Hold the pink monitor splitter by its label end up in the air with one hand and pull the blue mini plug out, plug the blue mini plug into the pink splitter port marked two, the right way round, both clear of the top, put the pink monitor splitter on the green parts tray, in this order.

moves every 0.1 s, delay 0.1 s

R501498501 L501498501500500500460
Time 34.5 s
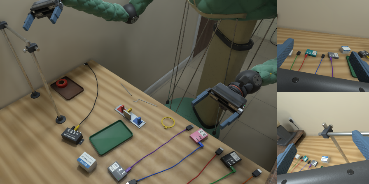C545 R408589430494520402405528512110e486638564 L553634361420515442442501581110e706616455

L501502503500500499460
L501507506500499497460
L502517510501498493472
L502527515502498489500
L504535519503498486500
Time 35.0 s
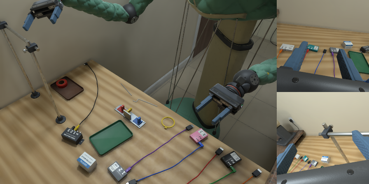C545 R408589430494520402405529512110e486638564 L553639364422521441440505580059e707615456

L505542522504497484500e501499492
L505543523505496483500
L505541523507497483500
L507539522509498484500
L508536520510498485500e499498471
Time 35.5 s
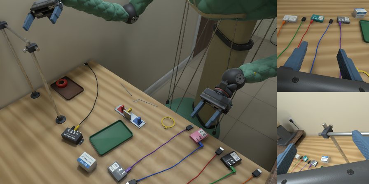C545 R408588430494520402405529512110e486638564 L556662375436548440439516578059e708614451

L508531518512499486500e498497467
L508527517514500487500e499493458
L509522515515501489500e500486450
L510518513515502490500e500483446
L510514512515503491500e499480446
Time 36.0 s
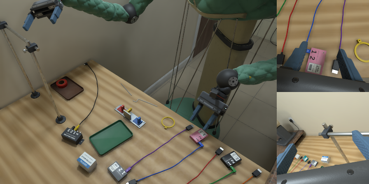C545 R408589430494520402405529512110e486638564 L560678383450574454442511581059e708610434

L508510511514503492500
L507506508511502494500
L505504506508502496500
hold
L501499502
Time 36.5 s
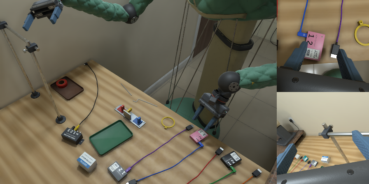C545 R408589429494520402405529512110e486638564 L563683387458586472446501584059e707600413

L501499501501500500500
hold
hold
hold
hold
L501498502
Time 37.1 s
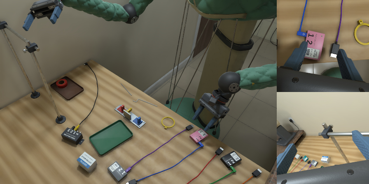C545 R408589430494520402405529512110e486638564 L563683387458587473446500584059e707599411

L501497503
hold
hold
L502499500
L504503499
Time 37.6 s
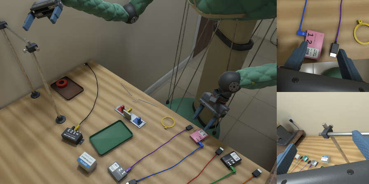C545 R408589430494520402405529512110e486638564 L563682388458587473446500584059e707599412

L506507497
L509512495e500501503
L511516494e500502504
L508517496e498505502
L504515499e496507500
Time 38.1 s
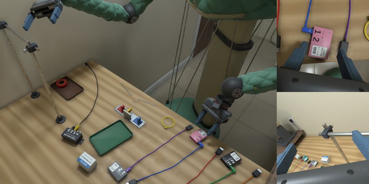C545 R408589430494520402405529512110e486638564 L567689385458587473446500584059e709598413

L502514500e495508500
L501513500e495508500
L501510501e495507499
L501506501e496505498
L500502501e497504498
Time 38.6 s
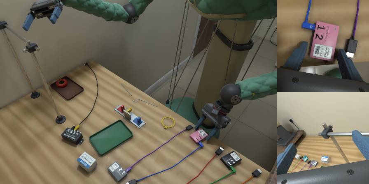C545 R408589430494520402405529512110e486638564 L568696385458587473446500584059e707602415

Le497503497
hold
hold
R505502500501499499460 L501498501499500500460
R511507498502497497460 L501498501499500500460
R519514494504495494460 L501499501500500500460
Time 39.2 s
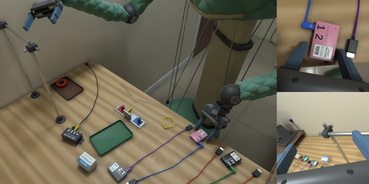C545 R408589429495521402405529511110e486638565 L568697384458587473446500584056e707602415

R526520491506493491460 L501499501500500500490
R533526488508491489460 L501499501500500500490
R536529487509490488470 L501499501500500500490
R538530487509490488500e505502489
R539531486509490487500e506503486 L500497501
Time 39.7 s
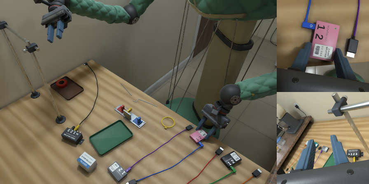C545 R422601423512532406410544503030e487639563 L568697384458587473446500584044e707602415

R539531486509490487500e505502486 L499493501
R538530487509489487500e504501486 L498487502500501501500
R537529488509489488500e504500485 L494479503500503501500
R539530488509489488500e505500483 L489473504500506502500
R538529488509490487500e505500482 L483471505500509502500
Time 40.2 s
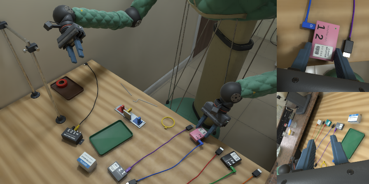C545 R443619415538540417423564496030e491640557 L566692385457586474448500585044e708600413

R538529488510490487500e506500480 L477471506501513503500
R538528487510489487500 L470472508501516504500
R537528487509489488500 L467474509501517505500
R536528488509490488500 L466476509501518505500
R538528489509490487500 L466476510501519505500e465474437
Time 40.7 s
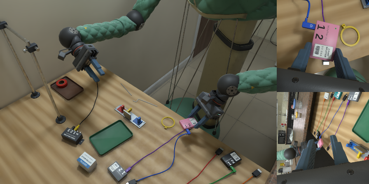C545 R462635408563541434442581496030e494641548 L553678388447584487470496595044e701590389

R538528489509490487500 L466479511501519505500e461474439
R538527489509490488500 L467482510501518505500e456473441
R538526489509489488500 L467483510501518504500e451471441
R538525489509489488500 L468485510501518504500
R538521489509490488500 L471486509501517504500
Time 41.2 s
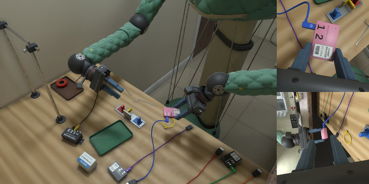C545 R482651400582533454463593501030e500641536 L535668393439579508504494600044e681576359

R537516491508491489500e503491475 L475488508501514504500
R534510494506493491500e497489482 L483491506501510503500
R529505496505494493500e494488486 L490493505500506502500
R521502498504496495500e496490487 L496495504500503501500
R513500500503497497500
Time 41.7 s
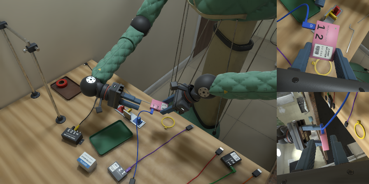C545 R501660395594521471481598510030e502638526 L523663396439576523527493596044e660563341

R507499501
R503499500
hold
hold
hold
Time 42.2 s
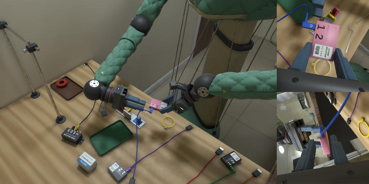C545 R504660394595519474484598512030e502637525 L522663396439575524528493596044e659562341

hold
R501497502
R502497503
R502497503
hold
hold
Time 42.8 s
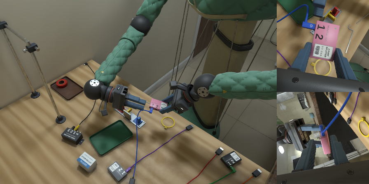C545 R504660395595519474484598512030e502638525 L522663396439575523528493596044e659563341

R504500500
R509501498
R514502497
R516502496
R515502494
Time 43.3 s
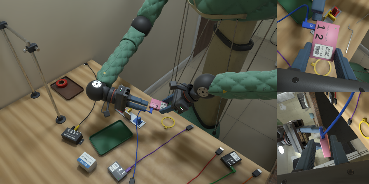C545 R507661394595519474484598512030e504639525 L522663396439575523528493596044e659562341

R511501492e500493488
R506500493500501500500e494490489
R502500495e493490490
R501499498e495492491
Re499495492
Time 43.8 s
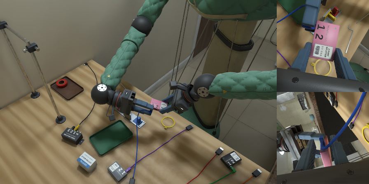C545 R512662390595519474484598512030e503637523 L522663396439575524528493596044e659563341

hold
hold
R501498501500500500470
hold
hold
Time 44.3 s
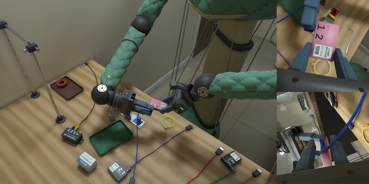C545 R512662389595519474484598512030e503637523 L522663396439575523528493596044e659562341

hold
hold
hold
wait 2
R500498499
R500499497
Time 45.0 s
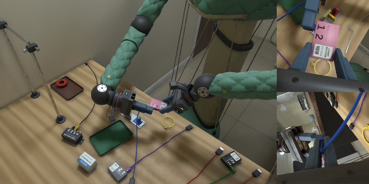C545 R512662389595519474484598512006e503637523 L522663396439575523528493596044e659562341

R499499495
R499499494e494489487
R498498493e491486487
R498498492e492486486
R499499494e494487485
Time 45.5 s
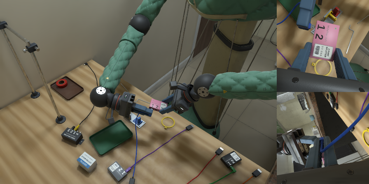C545 R511662386595518474484598512006e501634520 L522663396438575523527493596044e660563341

R501500496e495488487
R504499496e496490488
R507499497e498492489
R509499499e501496492
R509500501
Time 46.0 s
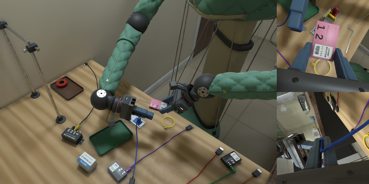C545 R513663383595519474484598512006e498630518 L522663396439575524528493596044e659563341

R507500504
R505498506
R503498506
R502498506
hold
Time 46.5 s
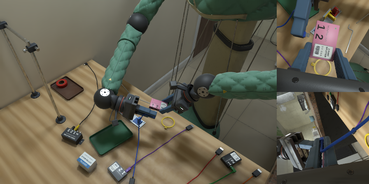C545 R515663385595519474484598512006e498632520 L522663396439575523528493596044e659563341

hold
hold
R502498502
R502498503
R502498505
R502497506
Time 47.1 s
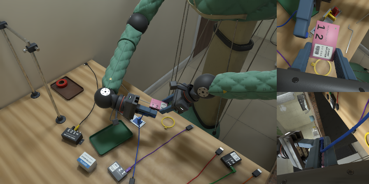C545 R516663386595519474484598512006e498633521 L522663396439575524528493596044e659563341

R502498507500501500500
R502498507
R503498509500501500500
R503498510
R503498511501500500500
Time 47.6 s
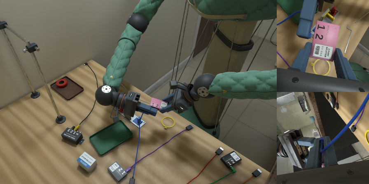C545 R516663388594519471484598513006e497635526 L523663397439575525529492595044e658562340

R504498511
R503498509
R503498508500499499500
hold
hold
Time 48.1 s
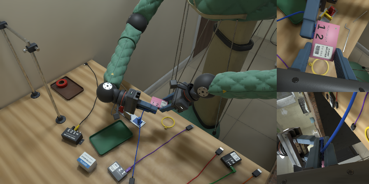C545 R516663390593519469484598514006e497636529 L523663398439575526531491595044e657560339

R503499502500497500500
R502499498500496500500
R501499495499496500500
R501499494499497500500
R501499495
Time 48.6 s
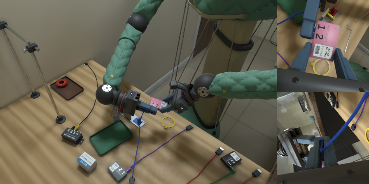C545 R516663389594519472484598512006e497635526 L523663396439575524528492596044e658562340

R501498498500499500500
R501498501
R501498503500501500500
hold
R502498502
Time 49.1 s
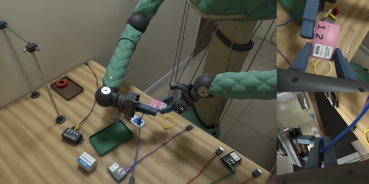C545 R516663388595518474484598512006e497634524 L522663396439575523527493596044e659563341

hold
hold
R501498501500500500524
hold
hold
hold
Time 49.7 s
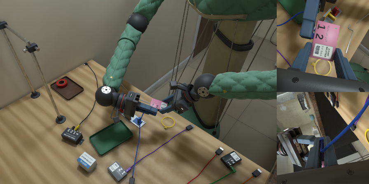C545 R516663388595518474484598512007e497634524 L522663396439575523528493596044e659563341

hold
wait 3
R500499501
R496498503
R490496504
R481494507
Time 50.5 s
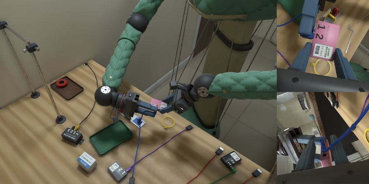C545 R515663389595518474484598512030e497634524 L522663396439575524528493596044e659563341

R474493510 L499499501
R472493518499502499500 L494500499499497500500
R472492526499503498500 L488501497499494499500
R476493536499503497500 L481502496500491497500e481517495
R478492541499504496500 L476504494499489497500e470514490
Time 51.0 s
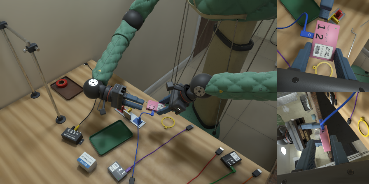C545 R501660398594516471487598512030e491633531 L518664395438576519522493597044e658567341

R481495540499504495500 L474504492498488497500
R483495536499503495500 L475504491499488497500
R486496533499503496500 L477504492499488497500
R485494535499503496500e501509527 L476504491499488497500e486548514
R483494538499504495500 L472504491499487496500e483555518
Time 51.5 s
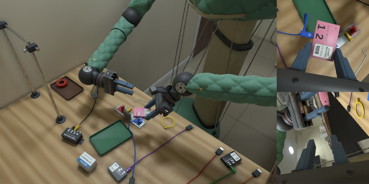C545 R491658417593509464495599511030e489638552 L504667390441580504499494600044e648581342

R485495536499504496500 L469506491499485496500e475557520
R488496527499502497500 L466508491498484496500e469555520
R493498516500501498500 L467513491498485496500e467553522
L470519490499486496500e466550524
L475521492499487497500e469543523
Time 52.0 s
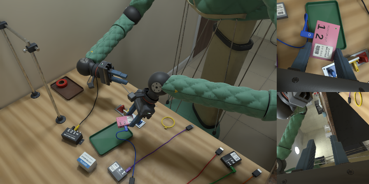C545 R485656431591503459501599510030e490641566 L487673385448585487472497596044e636610353

L479520494499489497500e472536521
L485516496499492498500e477526517
R501498502 L490511498499495499500e483518513
L495505499499497500500
hold
